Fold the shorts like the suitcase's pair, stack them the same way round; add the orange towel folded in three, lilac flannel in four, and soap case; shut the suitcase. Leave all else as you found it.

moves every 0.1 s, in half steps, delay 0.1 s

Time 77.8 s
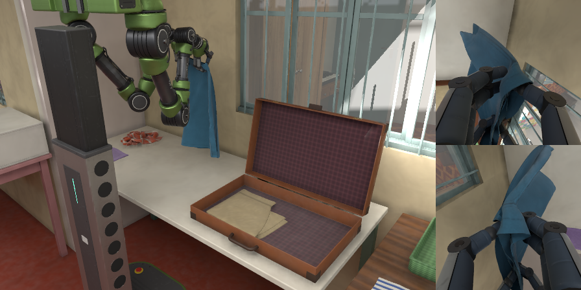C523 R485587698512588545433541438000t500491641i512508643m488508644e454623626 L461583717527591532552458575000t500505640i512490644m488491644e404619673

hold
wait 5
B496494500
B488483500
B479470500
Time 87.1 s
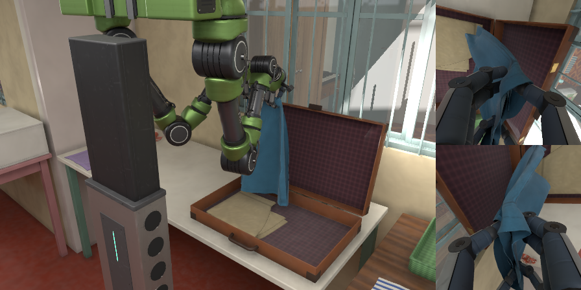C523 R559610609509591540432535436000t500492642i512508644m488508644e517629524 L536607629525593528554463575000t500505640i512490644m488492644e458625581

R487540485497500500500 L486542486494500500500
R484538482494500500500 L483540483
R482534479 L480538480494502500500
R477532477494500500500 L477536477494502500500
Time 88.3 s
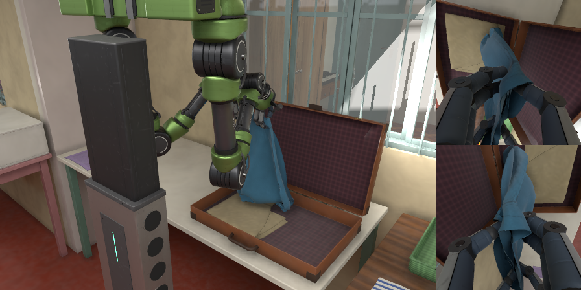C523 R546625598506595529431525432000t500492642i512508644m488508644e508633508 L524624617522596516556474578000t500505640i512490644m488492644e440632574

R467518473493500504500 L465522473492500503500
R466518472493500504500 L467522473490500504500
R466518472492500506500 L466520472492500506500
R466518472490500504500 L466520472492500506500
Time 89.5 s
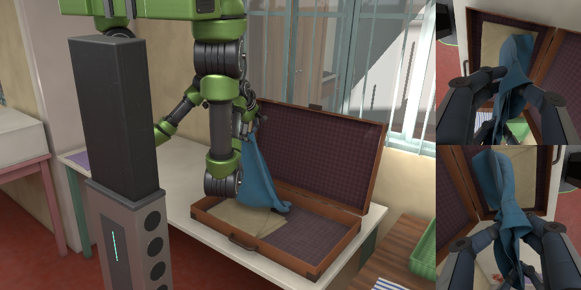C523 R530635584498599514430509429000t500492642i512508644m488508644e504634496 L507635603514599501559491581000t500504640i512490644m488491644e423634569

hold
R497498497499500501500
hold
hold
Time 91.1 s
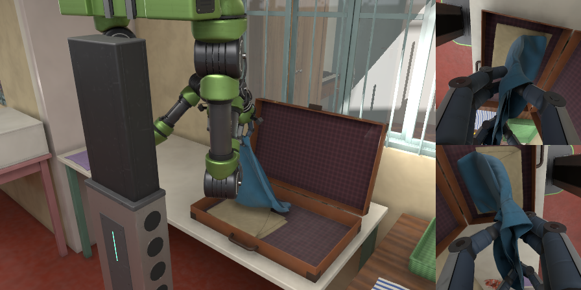C523 R524637578493600505430499428000t500492642i512508644m488508644e504634496 L500637598509599492559501580000t500504640i512490644m488491644e420634568

R469506472487500507500 L470510473486502509500
R470506473486500509500 L470510473486502509500
R470508473487498510500 L470510473486502509500
R470508473487498510500 L469510475487500510500
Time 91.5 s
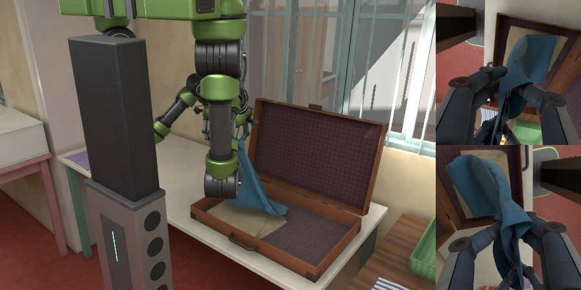C523 R517638573487599496431488428000t500492641i512508644m488508644e503634495 L494639592503598482560512579000t500504640i512490644m488491644e417634567

R470510473487500510500 L469512472487500510500
R470510473486500509500 L470514473489500509500
R472510475486500509500 L472514475487502507500
R474510478490498507500 L476512479490502507500
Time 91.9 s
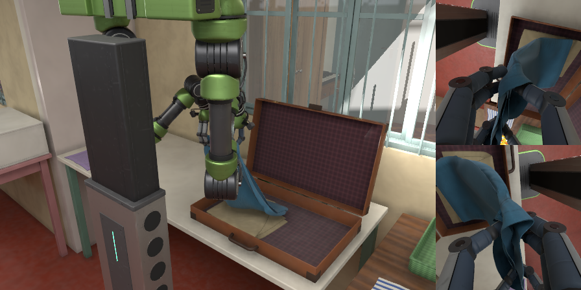C523 R512640568482598488432479430000t500492641i512509644m488508644e503634494 L489642588498597475559521578000t500504640i512490644m488491644e414634566

R482508482492500506500 L480508483492500506500
L489504489
Lm500519490
hold
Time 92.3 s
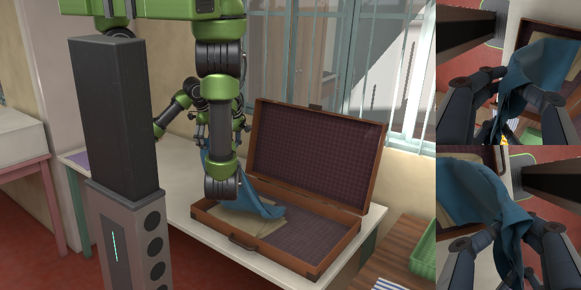C523 R511641566480597485432476430000t500492641i512509644m488508644e503634493 L487643586496596472559525577000t500504640i512490644m488491644e412634565

hold
hold
hold
L499500499
R497498497
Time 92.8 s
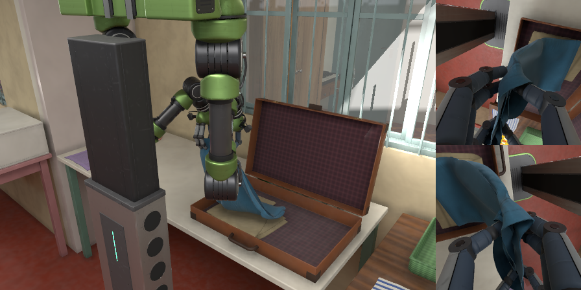C523 R511641566480597485432476430000t500492641i512509644m488508644e503634493 L487643586496596472559525577000t500504640i512490644m488491644e412634565

hold
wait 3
R496494490500498494500 L496502490500500494500
R493494484503498489500 L494508483500500489500
R494506486504500487500 L494522483503498486500
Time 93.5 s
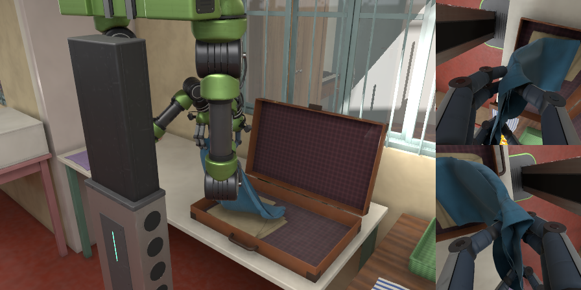C523 R510641566482597485432477430000t500492641i512509644m488508644e503634492 L487643586497596472559524577000t500504640i512490644m488491644e409634564

R499522493510500490500 L496534490507498490500
R503538500510500496500 L500540500508500494500
R506546506510500499500 L506542506510500499500
R509550508508502500500 L509542508510500499500
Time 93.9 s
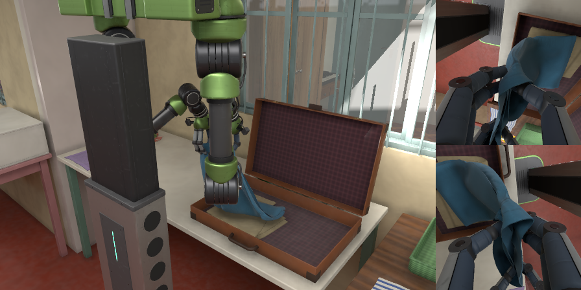C523 R510647565488599491431485429000t500492641i512509644m488508644e503633484 L487650585503597477560517578000t500504640i512490644m488491644e402632562

R509552508508502500500 L507540510510500499500
R510550510508500500500 L506540511508500500500
R509548511510500499500 L507540513508500500500
R511546514510500499500 L511540517508498497500
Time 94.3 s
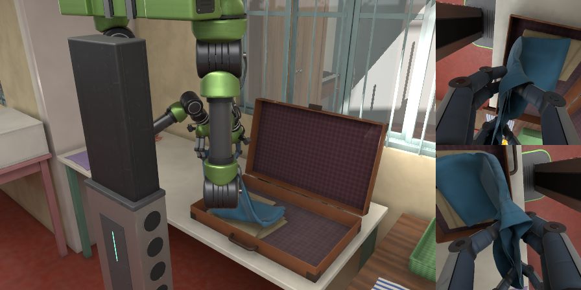C523 R512656567488599496431488428000t500492641i512509644m488508644e503632478 L489658587503598482560513579000t500504640i512490644m488491644e399632562

R514544520510500499500 L514538520510498496500
R519542524508500497500 L519536524510498496500
R521540527510502496500 L521536527508500497500
R524536530510502496500 L524534530507500496500
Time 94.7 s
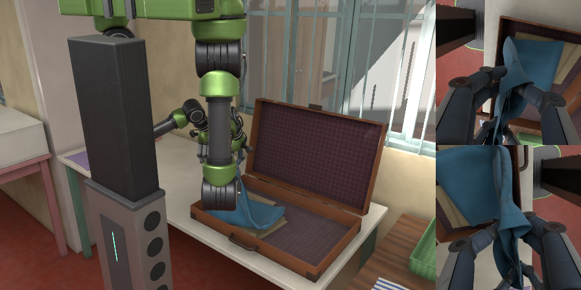C523 R515663571489599500431492428000t500492641i512508644m488508644e502632476 L492664591505599487559508580000t500504640i512490644m488491644e399632562

R524534530508500497500 L523532531507500496500
R524534530507500496500 L524532530507500496500
R523534528507500496500 L524534530508500497500
R524536530507500496500 L524534530507500496500
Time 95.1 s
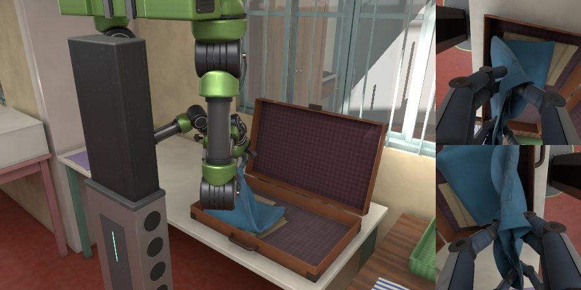C523 R520670577491599505431497428000t500492641i512508644m488508644e501632478 L497670596507599491560503580000t500504640i512490644m488491644e402632562

R524536530507500496500 L523534528507500496500
R523536531507500496500 L521534530506498494500
R523534528507502496500 L521536530506498494500
R523534528506502494500 L523536528506500494500
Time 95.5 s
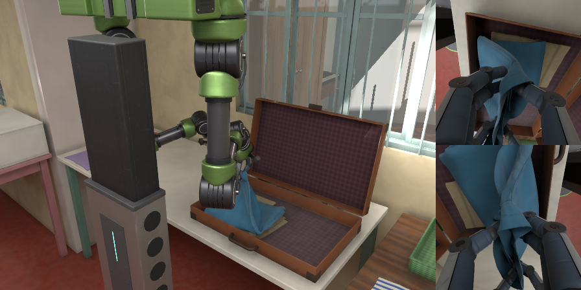C523 R524677583493599509430502428000t500492641i512508644m488508644e501633481 L501677602509599495559499580000t500504640i512490644m488491644e405633562

R523534528504500496500 L523536528
R521534530504500496500 L523534528506500497500
R524534530506500497500 L524534530504498496500
R524534530507500496500 L524534530506500494500
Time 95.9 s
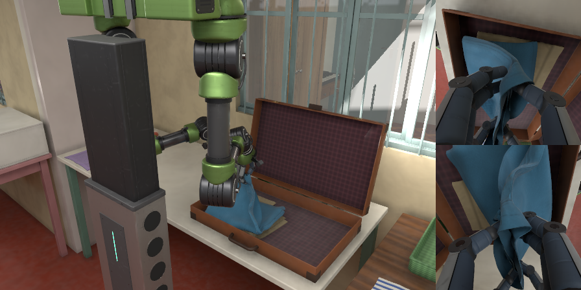C523 R529684589496599512430506429000t500492641i512508644m488508644e501633485 L506684608512599498559495580000t500504640i512490644m488491644e409633563

R523536528 L523536528506500494500
R523536528506500494500 L523536528
R523534528 L523536528504500496500
R523536528504502496500 L523536528506500497500
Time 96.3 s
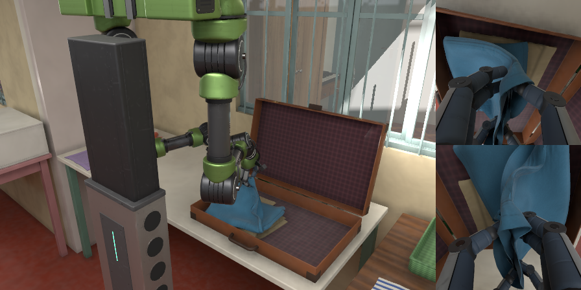C523 R533690594498599514430509429000t500492641i512508644m488508644e502634490 L510690613514599500559492580000t500504640i512490644m488491644e413634565

R521536530506502497500 L523536528506500497500
R523536528 L523536528504498496500
R523536528504500496500 L521538527504498496500
R524536527504500496500 L521538527
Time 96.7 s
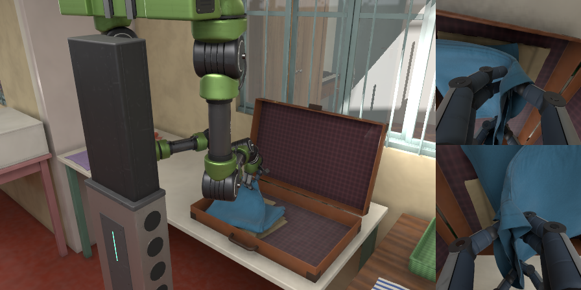C523 R538697599500599517430512430000t500492641i512508644m488508644e503634495 L515697619516599502559489580000t500504640i512490644m488491644e418634567

R521536527 L521536527504500496500
R521536527506500497500 L524536527504500496500
R521534527 L521536527504500496500
R518530521503500497500 L520530523
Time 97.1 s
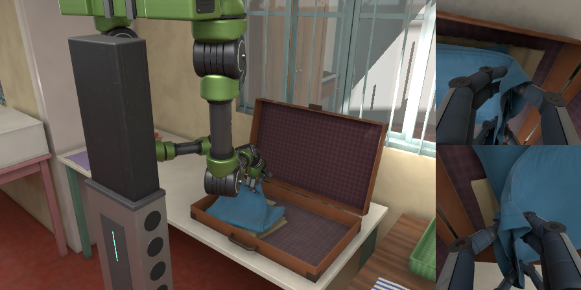C523 R542704605502598519430515430000t500492641i512508644m488508644e505634501 L519704624518598505558486580000t500504640i512490644m488491644e424634570

R514522517503500497500 L514522517503500497500
R507512510 L509512508
hold
hold
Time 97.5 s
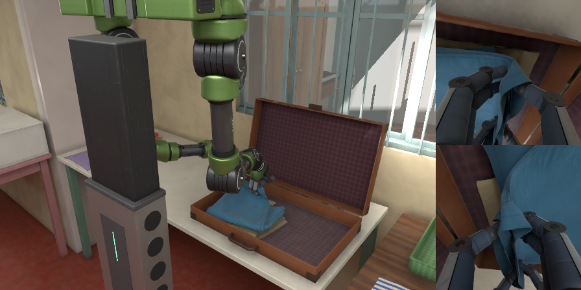C523 R544708608503598520430516430000t500492641i512508644m488508644e506634504 L522708627519598506558484580000t500504640i512490644m488491644e426634571

hold
hold
R501504501 L501502501
R506508503 L504506504
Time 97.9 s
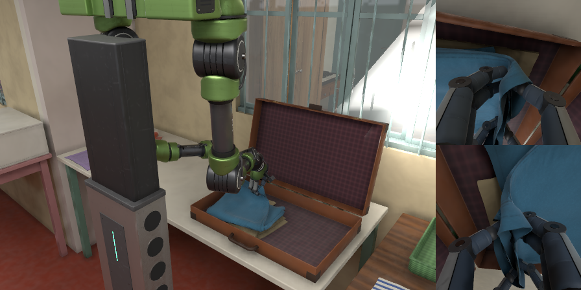C523 R544708608503598520431516430000t500492641i512508644m488508644e506634504 L521708627519598506558484580000t500504640i512490644m488491644e427634571

R509514506 L507512510
R511518508499500501500 L509516511499500501500
R510520510 L510520513
R511520511 L511520511499500501500
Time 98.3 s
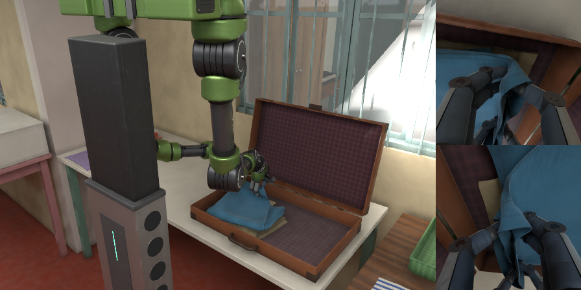C523 R546711609502598519430515430000t500492641i512508644m488508644e507633508 L523711629518598505558485580000t500504640i512490644m488491644e430633573

R511520511499500501500 L513518513
R513522510 L511518511499500501500
R514520511 L511518514
R513520510497500500500 L510520513
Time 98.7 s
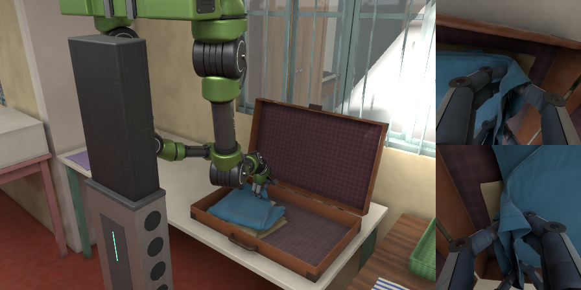C523 R548715611501598519430514430000t500492641i512508644m488508644e509633512 L525715631518598505558486580000t500504640i512490644m488491644e434633576

R510516510 L509516511
R507512507 L507512507
R503508503 L504506504500500500500
hold
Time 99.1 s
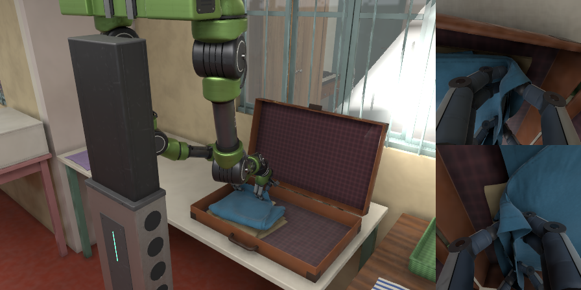C523 R550718613501598517430513429000t500492642i512508644m488508644e510632516 L527718633517598504558486580000t500504640i512490644m488491644e437632578

hold
hold
R499498499
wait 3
R500502497t500522487i500482491m500482491 L499500499t500481488i500518491m500518491
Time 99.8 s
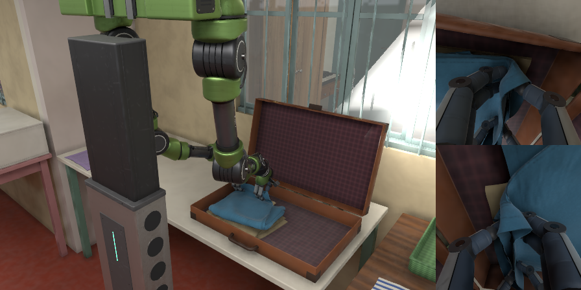C523 R550718613501598517430513429000t500492642i512508644m488508644e510632516 L527718633517598504558486580000t500504640i512490644m488491644e438632578

R500502497503502500500t500512495i500491496m500491496 Lt500491496i500510496m500509496
R500502497504502499500t500497502i500503501m500504501 L499500499501500499500t500507503i500498501m500497501
R500502497t500489503i500510502m500510502 L500500500503498497500t500514505i500492502m500491502
R500502500503500497500t500484503i500514502m500515502 Lt500520505i500487502m500486502
R500500500503500497500t500489502i500511502m500509502 L500500500503500497500t500514503i500492502m500491502
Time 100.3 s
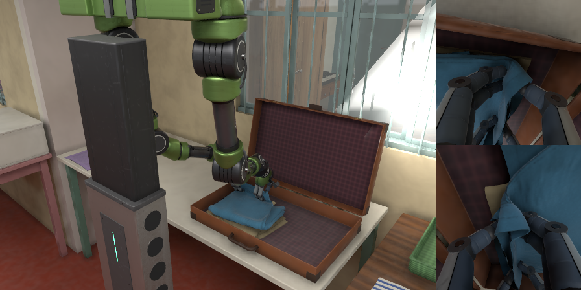C523 R551718613502598519430515430012t500485644i512513645m488514645e510632515 L527718633518598505558485580011t500514644i512486645m488486646e437632577

R500498500503500497500t500489501i500516501m500509501 L500498500503500497500t500511501i500488501m500490501
Rt500496500i500514501m500505500 Lt500503500i500491501m500496500
R500498500503500497500t500494500i500519501m500509500 L500498500504500499500t500506499i500485500m500492499
Ri500517501 L500498500504500499500t500504499i500487500
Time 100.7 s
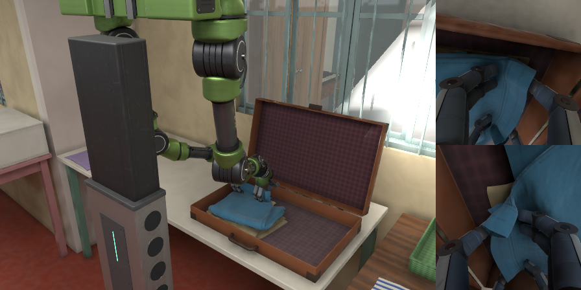C523 R551718614504598520430517431034t500473646i512524645m488524647e510632515 L528718633519598507557483580033t500526646i512476646m488476647e437632577

R500498500503500497500i500516501m500504500 L500498500503500497500i500488500m500496500
R501500501504502499500t500499500 L501498501503500497500t500501500
R501498504506502497500 L504496504504500496500
R504496507506500497500i500509502 L507494507504500496500i500496501
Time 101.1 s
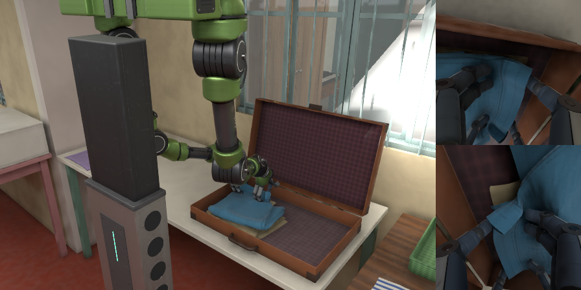C523 R552717614506597523430520431044t500470646i512533645m488529647e510632515 L528718634521597509557480580044t500530645i512466646m488471646e437632577

R507494510506500494500t500504499i500502501m500497499 L510492513506500494500i500498501
R511492514506500494500t500509498i500494500m500494499 L513490515506498494500i500501501
R513490515506500494500t500513496i500488498m500490498 L513488515506498494500t500498500i500499501m500502500
R511486514507500496500t500512496i500487498m500490498 L511486514506500494500t500490498i500507499m500507499
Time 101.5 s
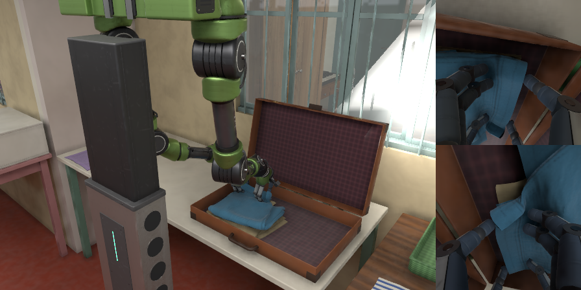C523 R553717616508596525431524432036t500476644i512532646m488525646e510632516 L530716636523597512556477579045t500530645i512464647m488471647e438632578

R507478510t500506499i500492499m500494499 L507480510t500483495i500514497m500513497
R506472506t500501501i500497500m500498500 L504472504t500503500i500506499m500498500
R503464503t500498502i500500501m500500501 L501464501t500509502i500501501m500493501
R501458501t500498502m500501501 L501458501
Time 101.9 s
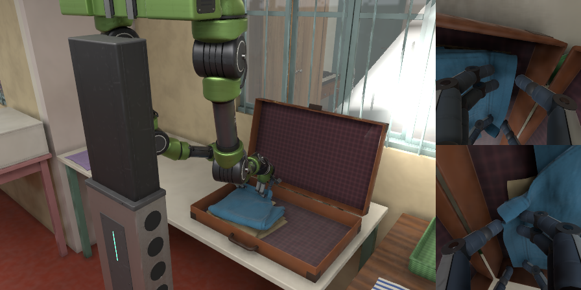C523 R555713618509596528431526432020t500483643i512523645m488518645e510632515 L532713638525596514556474579031t500523644i512473645m488477646e437632577

R499450499t500490503i500503502m500508502 L499450499499500501500
R494446492497500503500t500488502i500506501m500510501 L494446492497500503500
R487440485 L487440485
R483438480494500503500 L482438479497500503500
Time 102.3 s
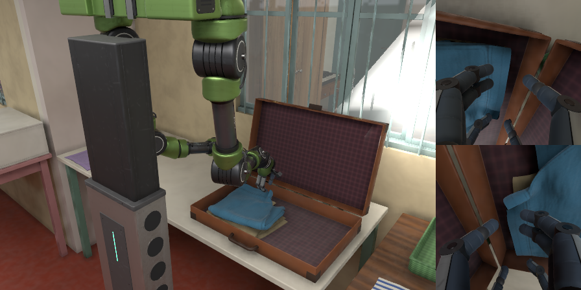C523 R554703617508596527431525432039t500472646i512528646m488527646e509633511 L531703637524596513556476579041t500530645i512471647m488471646e434633575

R486454483 L486454483
hold
R497494497 L499494496499500501500
hold
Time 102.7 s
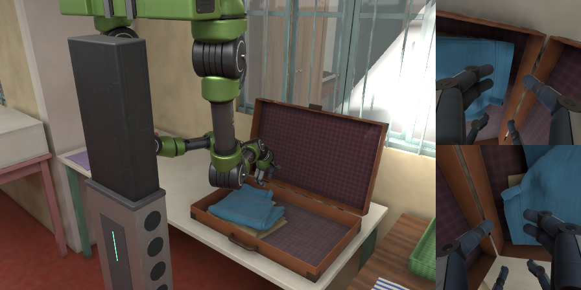C523 R552697615508597525431523432042t500470646i512529646m488529646e508633509 L529697635523597512556477579042t500530645i512471647m488471646e431633574

hold
hold
R497498497
hold
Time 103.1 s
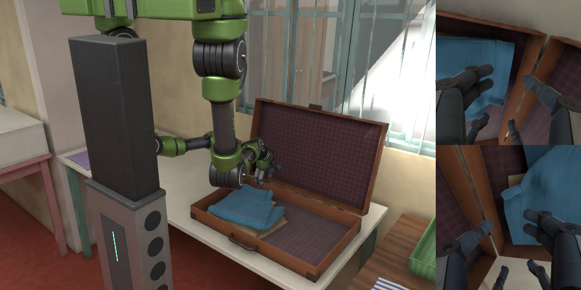C523 R553697615508597525431523432042t500470646i512529646m488529646e508633509 L529697635523597511556477579042t500530645i512471647m488471646e431633574

R497496497 L499496499
hold
L499498501
hold
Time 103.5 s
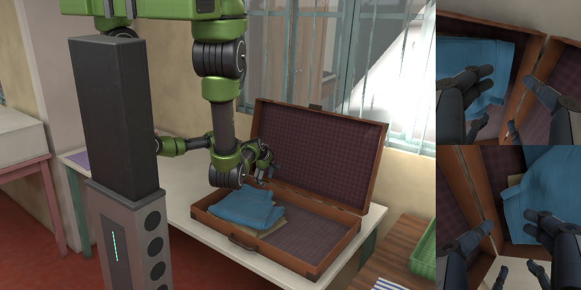C523 R552697615508597525431523432042t500470646i512529646m488529646e508633508 L529697635523597511556477579042t500530645i512471647m488471646e431633574

hold
hold
R490508507t500503499i500498500m500499500 L487490501
R482516516t500509498i500494499m500494499 L476484504500498500500
R476522521499500499500t500502500i500499500m500499500 L468478507
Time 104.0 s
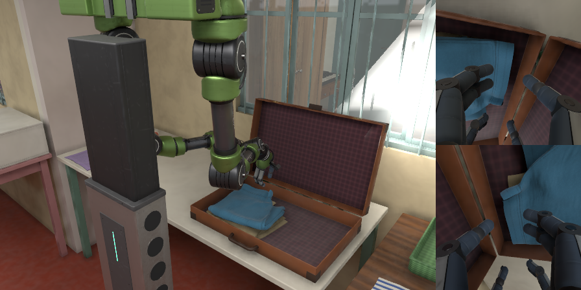C523 R551698617508597525431523432037t500474645i512527646m488527646e508633510 L528695636523597511556477580042t500530645i512471647m488471646e430633573

R477522520t500510497i500492498m500492498 L465478510501498501500
R482522516499500496500t500500501i500498501m500498501 L466476511503498500500
R485522513t500505499i500496499m500496499 L468476507
R487522510t500514495i500489497m500489497 L468476507500496500500
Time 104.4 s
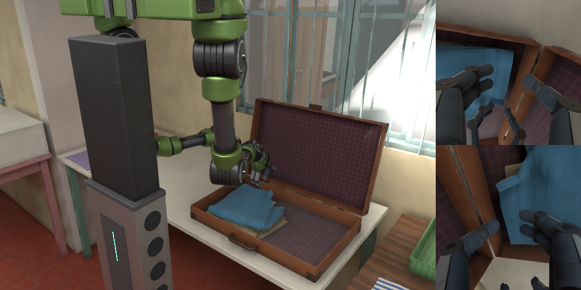C523 R548703620510597524431524432027t500478644i512523646m488523646e508632513 L522692638523597513555476580042t500530645i512471647m488471646e426634571

R490524507499500499500t500502501i500496501m500497501 L468474507
R496526501t500496503i500501502m500502502 L469476506501496501500
R500526500497500497500t500501501i500499500m500499500 L469474506501496501500
R501528499t500498501i500499500m500499500 L469474506501494501500
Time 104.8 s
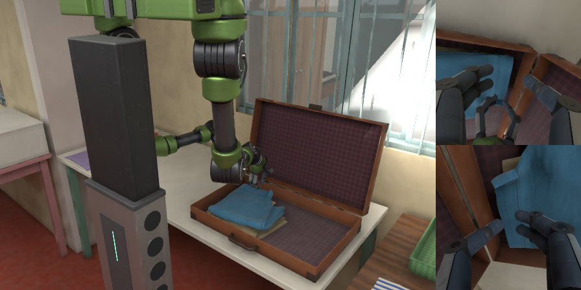C523 R547707621510597523431524431020t500482645i512519646m488519646e509632516 L516687639522597513553477581042t500530645i512471647m488471646e422634570

R503530497497500497500t500505498i500496499m500496499 L469472506501492501500
R504530493t500497501i500501501m500500501 L470472504500492503500
R507524490497500497500i500501501 L472472506500492503500
R510516490499502496500 L473474504501494501500
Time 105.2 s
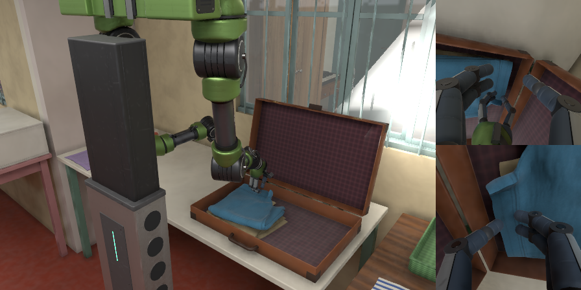C523 R548712620512597521431523431017t500483644i512517646m488517646e509631518 L511683640521597514550477583042t500530645i512471647m488471646e420634568

R514510489 L477474503501494501500
R520506483500502497500 L480476500
R525504474499504499500 L483474500501496501500
R532504470497504497500 L483478500
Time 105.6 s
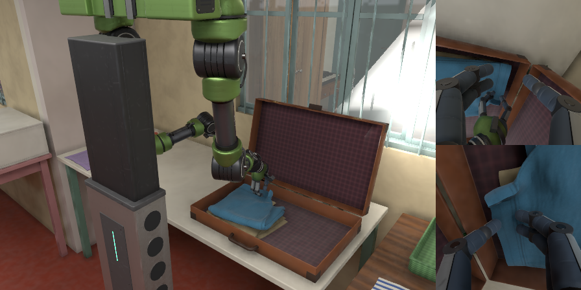C523 R551714618514597521431524432020t500481645i512518647m488518646e509632517 L507679641520597515548477585042t500530645i512471647m488471646e418634567

R535502467 L484476499501496501500
R535502467499504499500 L486480500
R534500469 L487480499501496501500
R532500470500504500500 L489480500501496501500
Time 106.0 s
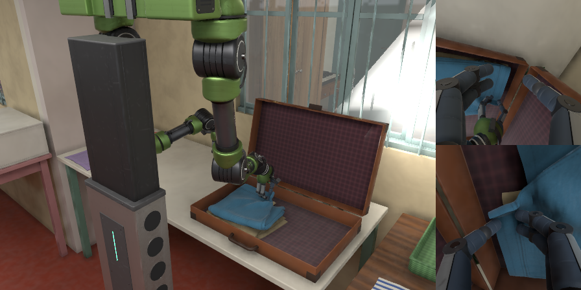C523 R557715613515597519430524433020t500481645i512518647m488518646e510632514 L505675642519597516546477586042t500530645i512471647m488471646e417634566

R530500470500504500500 L489480500501496501500
R530500470 L490482501501496501500
R528500472501504499500 L490482501501496501500
R527498473 L492480500501496501500
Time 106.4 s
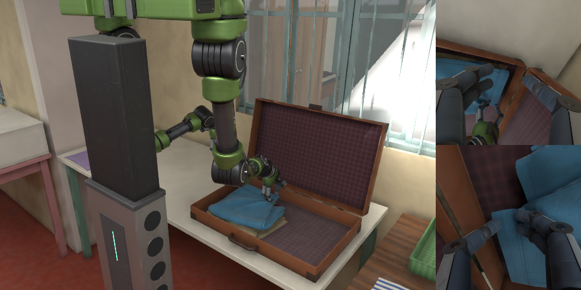C523 R563715607515597519428524435020t500481645i512518647m488518646e510633511 L503671642517597518544476587042t500530645i512471647m488471646e417634566

R524496473500504500500 L490480499501496501500
R521488470500504500500 L492482500501496501500
R517478466501506501500 L492480500
R511464460 L492480500500498500500
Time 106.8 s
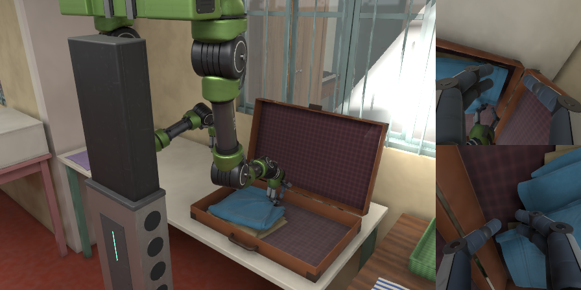C523 R567714602515597519426524437020t500481645i512518647m488518646e509633508 L501668642516597519542476588042t500530645i512471647m488471646e417634566

R507448459500506500500 L492480500500498500500
R501436456500506500500 L492480500
R497426455 L492478500500498500500
R494416452501504501500 L492478500499496499500
